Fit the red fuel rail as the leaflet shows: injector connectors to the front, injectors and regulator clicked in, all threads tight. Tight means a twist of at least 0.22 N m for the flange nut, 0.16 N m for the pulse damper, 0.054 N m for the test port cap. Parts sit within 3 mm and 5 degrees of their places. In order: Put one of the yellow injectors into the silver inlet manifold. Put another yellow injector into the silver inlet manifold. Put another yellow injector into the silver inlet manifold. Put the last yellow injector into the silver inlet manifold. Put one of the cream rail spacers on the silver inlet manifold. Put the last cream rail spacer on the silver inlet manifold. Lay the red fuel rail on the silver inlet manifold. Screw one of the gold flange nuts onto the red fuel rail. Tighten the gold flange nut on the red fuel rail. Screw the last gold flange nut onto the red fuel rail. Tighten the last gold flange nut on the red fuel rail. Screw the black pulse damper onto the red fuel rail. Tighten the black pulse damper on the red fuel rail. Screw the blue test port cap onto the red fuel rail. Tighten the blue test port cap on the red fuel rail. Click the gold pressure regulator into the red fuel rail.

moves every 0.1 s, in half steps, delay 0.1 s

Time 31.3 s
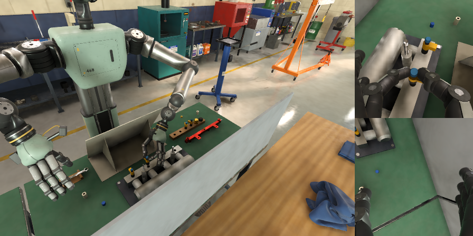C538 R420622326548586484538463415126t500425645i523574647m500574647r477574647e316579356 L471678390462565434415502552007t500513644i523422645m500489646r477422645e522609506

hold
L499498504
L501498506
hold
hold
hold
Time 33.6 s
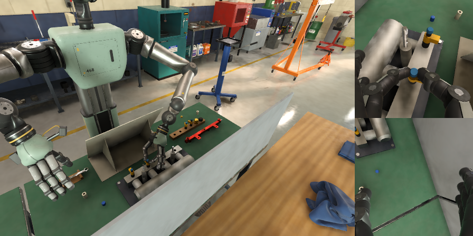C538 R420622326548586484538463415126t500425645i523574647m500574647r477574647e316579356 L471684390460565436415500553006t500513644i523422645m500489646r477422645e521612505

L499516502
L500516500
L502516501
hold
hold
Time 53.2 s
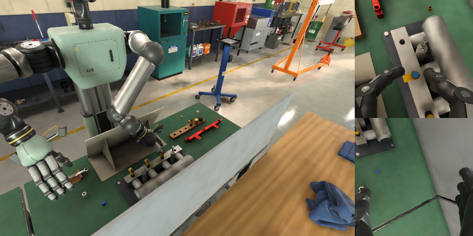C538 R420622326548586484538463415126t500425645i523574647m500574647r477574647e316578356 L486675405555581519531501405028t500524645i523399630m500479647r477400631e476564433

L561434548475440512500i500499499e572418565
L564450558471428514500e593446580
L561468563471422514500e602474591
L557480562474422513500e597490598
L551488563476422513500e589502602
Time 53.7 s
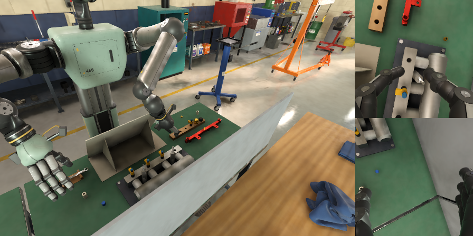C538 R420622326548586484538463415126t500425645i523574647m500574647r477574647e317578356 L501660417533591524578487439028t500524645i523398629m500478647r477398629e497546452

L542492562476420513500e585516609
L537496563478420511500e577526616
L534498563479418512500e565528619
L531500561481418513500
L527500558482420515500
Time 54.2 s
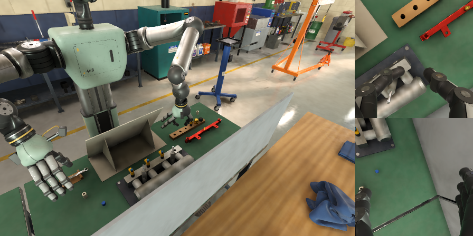C538 R420622326548586484538463415126t500425645i523574647m500574647r477574647e316578356 L512658433505598517599493513028t500524645i523398629m500478647r477398629e520550484

L523502558484420516500
L520502555485420514500
L516502553487420515500e507534615
L515502552487420518500e497540618
L514502549486420520500e488556624
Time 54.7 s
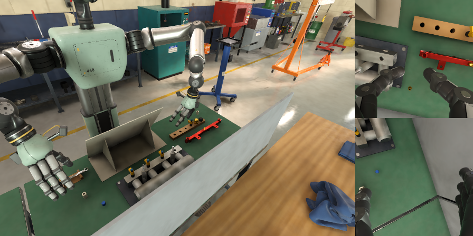C538 R420622326548586484538463415126t500425645i523574647m500574647r477574647e316578356 L518659448484599498561512578028t500524645i523398629m500478647r477398629e527559518

L513504548486420520500
L513502548488420521500
L513502548488420524500
L514502546485422524500
L512504545484424526500
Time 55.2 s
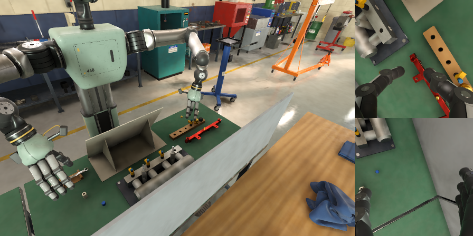C538 R420622326548586484538463415126t500425645i523574647m500574647r477574647e316579356 L522660460478593470486528595028t500524645i523397629m500478647r477398629e519574552

L514506546485422528500
L513506548485422528500
L514510549482424529500e415544579
L514514549479426529500e408548572
L515524552478426531500e401548564
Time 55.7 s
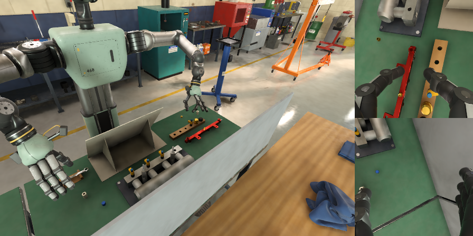C538 R420622326548586484538463415126t500425645i523574647m500574647r477574647e317578356 L527662473487581443420526554028t500524645i523397629m500478647r477398629e499586577

L514538556477426533500e399550553
L515550552478434528500e410550537
L512564542481448521500e432546520
L506570529485464514500e455540508
L504560515493482507500e482530497
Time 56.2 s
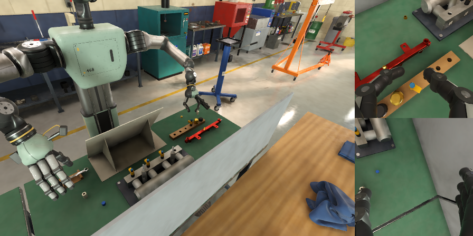C538 R420622326548586484538463415126t500425645i523574647m500574647r477574647e317579356 L532674487510567426400505491028t500524645i523397629m500478647r477398629e474599590

L500542507498494503500
L498518503500498500500
hold
L496498502
hold
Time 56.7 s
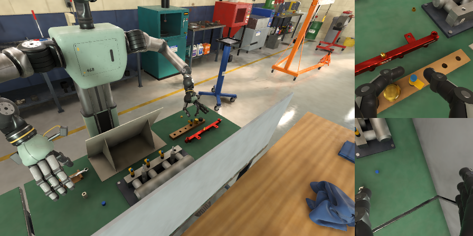C538 R420622326548586484538463415126t500425645i523574647m500574647r477574647e317578356 L533683488514564425402501482028t500524645i523397629m500478647r477398629e472603589

hold
hold
L500498497
hold
hold
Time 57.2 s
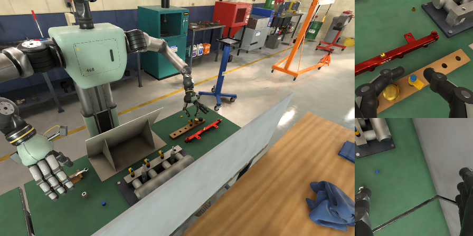C538 R420622326548586484538463415126t500425645i523574647m500574647r477574647e317578356 L533683488514564425402501482028t500524645i523397629m500478647r477398629e472603589

hold
L497514500500502500500
L498528503500506500500e509518491
L501530506498506499500e478566482
L500524503498506499500e462590473
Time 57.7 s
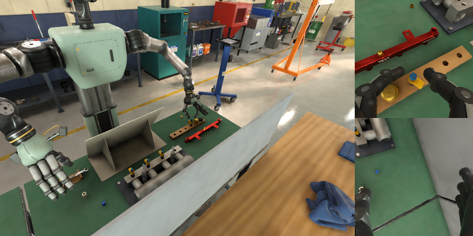C538 R420622326548586484538463415126t500425645i523574647m500574647r477574647e317578356 L533687488512565424401501485028t500524645i523397629m500478647r477398629e473605588

L496522499e471576472
L496520499500502500500e480558473
L497514500e487538481
L498510499e496520488
Le502508494
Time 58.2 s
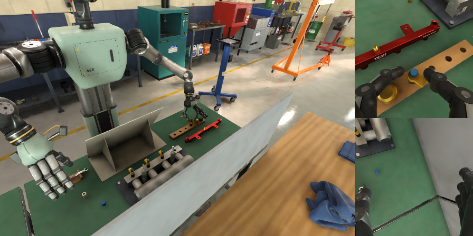C538 R420622326548586484538463415126t500425645i523574647m500574647r477574647e317578356 L532693488510564424401501487028t500524645i523397629m500478647r477398629e465623582

L499500502
hold
hold
L499498502500498500500t500498500m500502500
L499498504500496500500t500494500m500505500
Lm500506500
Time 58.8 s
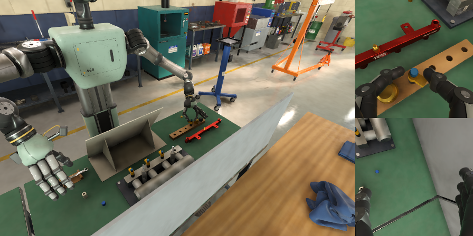C538 R420622326548586484538463415126t500425645i523574647m500574647r477574647e317578356 L532694488511564424401501486026t500523645i523397629m500479647r477398629e464624581

Lt500494500m500506500
Lt500494500m500506500
Lt500494500m500506500
Lt500494500m500506500
Lt500498499m500502499
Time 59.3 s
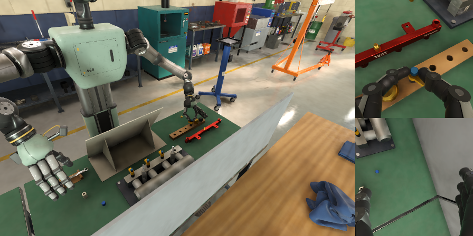C538 R420622326548586484538463415126t500425645i523574647m500574647r477574647e317578356 L532693489511564424401501486010t500515646i523397629m500487647r477398629e464624582

Lt500493497i500502502m500511495r500502502
Lt500488494i500506505m500520490r500505504
Lt500484492i500506505m500525487r500506505
Li500506505m500524488r500506505
Li500506505r500506505
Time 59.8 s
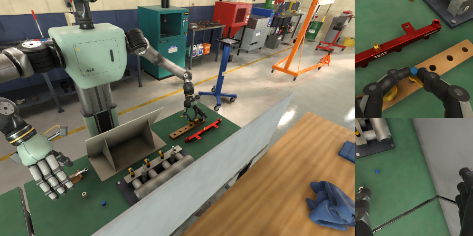C538 R420622326548586484538463415126t500425645i523574647m500574647r477574647e317578356 L532694489511564424401501486007t500513644i523403633m500488646r477403634e464624581

Li500507505r500506505
L497496500i500507505r500506504
L497482500i500507504
L500464503i500506504r500503502
L510446517506498499500i500505503r500505503
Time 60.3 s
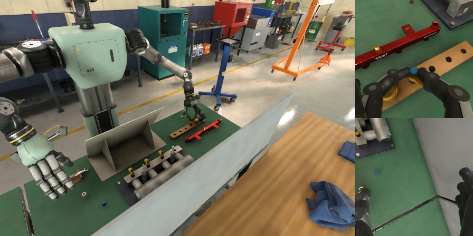C538 R420622326548586484538463415126t500425645i523574647m500574647r477574647e317578356 L532691488511564424401501486007t500513644i523413641m500488646r477411640e464624582

L522432531511498495500i500505502e507468517
L536428543514498490500t500486494i500502501e515462518
L549428549518500488500i500503501r500502501e523456516
L557424545519502487500i500504502r500502501e536452511
L560422533520502485500e548452505
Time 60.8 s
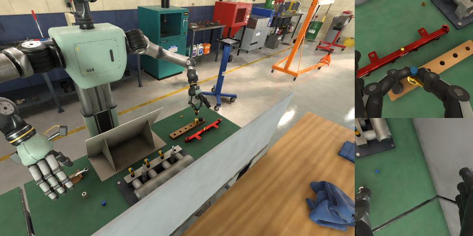C538 R420622326548586484538463415126t500425645i523574647m500574647r477574647e317578356 L542673499517572433402510485007t500513644i523418643m500488646r477416642e466615586

L560420505522506483500e565452495
L555422478520512482500i500502501r500502501e578452484
L541436446516516484500e582454474
L522452420511518488500e583456466
L501472405505518493500e575460463
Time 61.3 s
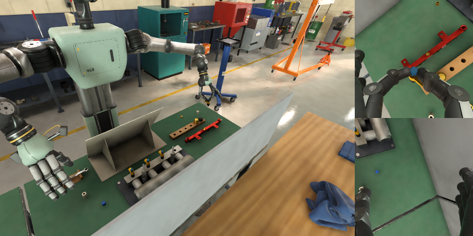C538 R420622326548586484538463415126t500425645i523574647m500574647r477574647e317578356 L556654493522579443403526498007t500513644i523422645m500488646r477418644e483602584

L483490402501518498500e568454462
L470500403497516500500e563442463
L460508408496516502500e554438465
L450516411494514505500e553440459
L446520413493512507500e549452454
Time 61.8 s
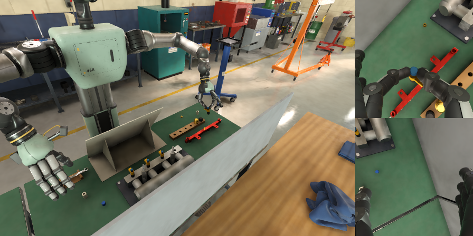C538 R420622326548586484538463415126t500425645i523574647m500574647r477574647e317578356 L550653466514579441405526514007t500513644i523422645m500488646r477418644e502587574

L438526417491512509500
L438524422490512510500
L434526427490510510500m500525487r500501500
L428528429489508512500
Re504500501 L424530434490508515500r500502501e534502445
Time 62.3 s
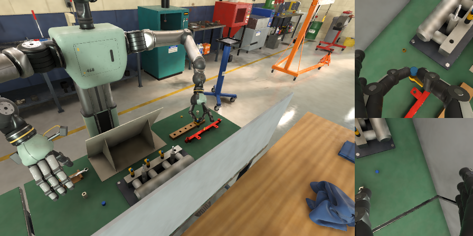C538 R420622326548586484538463415126t500425645i523574647m500574647r477574647e317578356 L533660443500575434404519522007t500513644i523422645m500488646r477419644e514578560

L425530437490508515500r500503501
L425530440490506515500
L424534444490504515500
L430538453490504515500e519530445
L437540461491502513500e513542453
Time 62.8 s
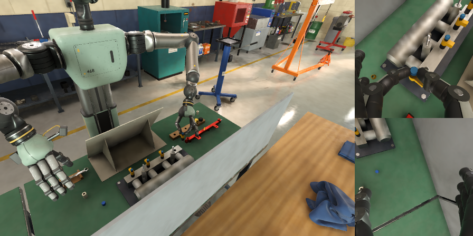C538 R420622326548586484538463415126t500425645i523574647m500574647r477574647e316578356 L513670425485568428404507527007t500513644i523422645m500489646r477422645e522580544

L457538477493500510500e509532463
L478534489497500505500
L492518497
L497506500499500502500
L499498502
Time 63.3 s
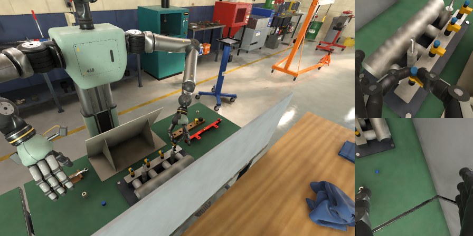C538 R420622326548586484538463415126t500425645i523574647m500574647r477574647e316578356 L505678420480564426404502527007t500513644i523422645m500489646r477422645e525587536

hold
hold
hold
L502506504498488499500
L503514507497478498500
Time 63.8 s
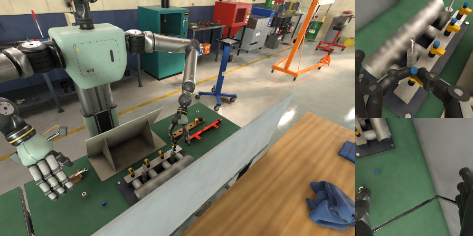C538 R420622326548586484538463415126t500425645i523574647m500574647r477574647e316578356 L505678420481564425404502526007t500513644i523422645m500489646r477422645e525587536

L500514507498484499500
L499512504
L499510502
L499510502
L497506500
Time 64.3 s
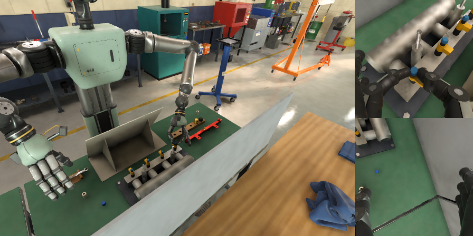C538 R420622326548586484538463415126t500425645i523574647m500574647r477574647e316578356 L505682421489563423401503517007t500513644i523422645m500489646r477422645e524590536

L497504500
hold
hold
hold
L499504502501502498500t500481491m500532481
L499510502503504500500t500479490m500534480
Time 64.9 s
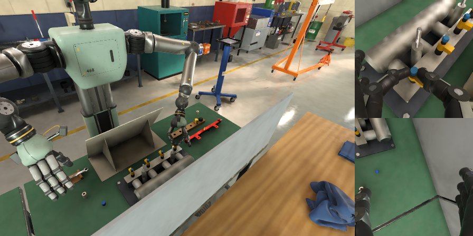C538 R420622326548586484538463415126t500425645i523574647m500574647r477574647e316578356 L505683421489563424402503517007t500513644i523422645m500489646r477422645e524590536

L498510499m500534479
L500512500
L500516500
L499518502
L499520502
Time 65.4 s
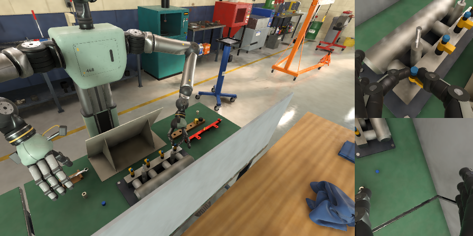C538 R420622326548586484538463415126t500425645i523574647m500574647r477574647e316578356 L505684420488564424402503519006t500513644i523422645m500489646r477422645e525591534

Lt500479489m500532481
L500514497
hold
L500506500
L500500503
L500494503
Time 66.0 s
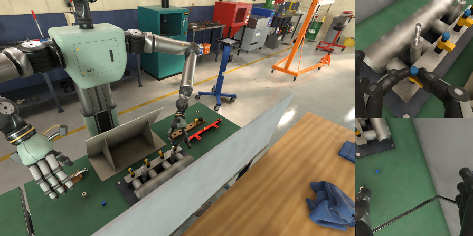C538 R420622326548586484538463415126t500425645i523574647m500574647r477574647e317578356 L505685420487564424402503519005t500512644i523422645m500489646r477422645e525591534

L499490504
L499488504
L500488503
hold
hold
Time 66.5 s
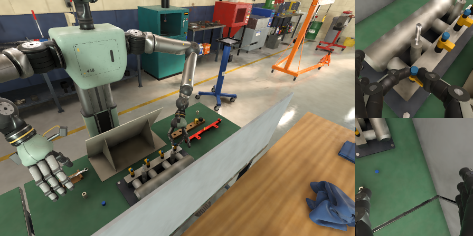C538 R420622326548586484538463415126t500425645i523574647m500574647r477574647e316578356 L505684421487565425402503519006t500513644i523422645m500489646r477422645e525591535

L500496500t500483492m500525486
L500498500t500494498m500509497
L500498500t500501500m500500501
Lm500499500
Lt500500499
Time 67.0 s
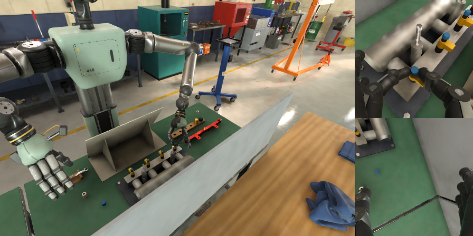C538 R420622326548586484538463415126t500425645i523574647m500574647r477574647e316578356 L505684421488564424402503519010t500515645i523422645m500488647r477422645e525591535

Lt500500499m500499499
Lt500502499m500497499
L498500503t500506500i500492496m500493500r500492496
Lt500507500i500486492r500484491
Lt500505500i500486492r500483490
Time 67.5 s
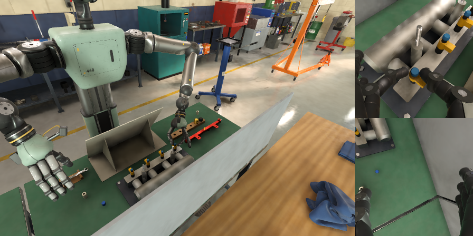C538 R420622326548586484538463415126t500425645i523574647m500574647r477574647e316578356 L505684420488564424402503519018t500519645i523418644m500483646r477418643e525591535

L498502506t500501500i500487491r500485490
Li500489491r500490492
Li500491493r500494495
L498500503i500494495r500496497
hold
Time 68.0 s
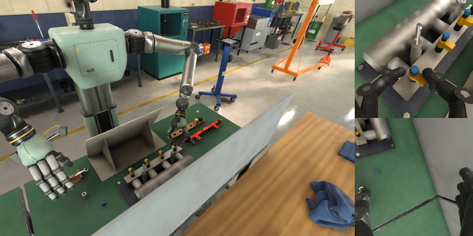C538 R420622326548586484538463415126t500425645i523574647m500574647r477574647e316578356 L505684421488564424402503519024t500521645i523399630m500480647r477399631e524591535

hold
Ri500502499r500502499 Li500497497
Ri500510496r500510496 Li500496496
Ri500517491r500517491
Ri500515492r500515492
Ri500516490r500516490
